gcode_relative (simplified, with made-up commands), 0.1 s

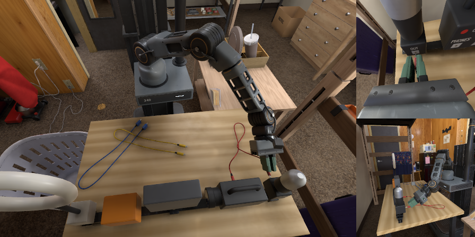R 634 370 78, 85 -4 -52, -4 -100 0, 9. Base. Camera 785 2 667, -59 11 -80, 18 98 0

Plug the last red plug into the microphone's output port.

G91 G1 X2.5 Y-0.7 Z0.2 A0.0 B0.0 C0.0 S0.0
